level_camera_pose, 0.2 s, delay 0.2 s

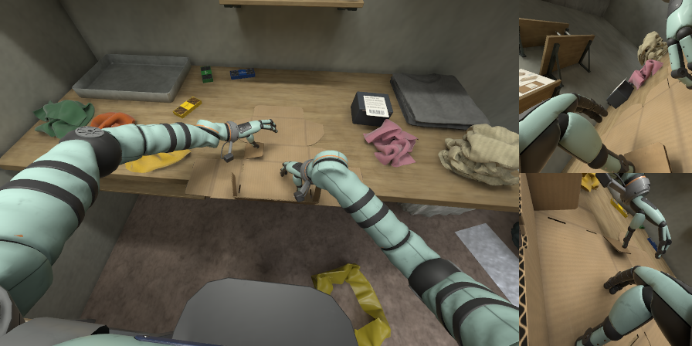R 95 561 347, 1 100 0, -50 1 86, 74, tips 13 -4 105, 18 83 105, 4 83 104. L 15 518 502, 54 81 25, -73 59 -34, 70, tips 13 2 105, 18 -81 106, 3 -81 105. Base. Head 6 49. Camera 1375, -1 82 57, 100 1 0
R524640337501600500450501586074t500500500i500500500m500500500 L504630376554581525427559466070t500500500i500500500m500500500 B500500500 E500500

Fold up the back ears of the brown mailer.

R524643337502600497449504586075t500501499i500501500m500502503 L504631376554581525427559466068t500499499
